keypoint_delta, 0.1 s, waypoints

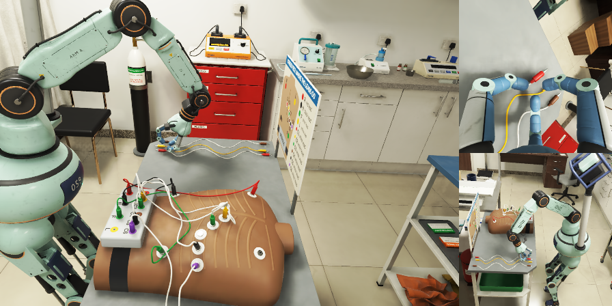R -212 603 1063, -51 86 0, -42 -25 87, 25, tips 0 -21 133, 17 11 133, -18 10 133. Base. Camera 631, 3 50 86, 100 -6 0

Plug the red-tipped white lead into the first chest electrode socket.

R491514500502501497498499505t500500500i500500500m500500500 B500500500
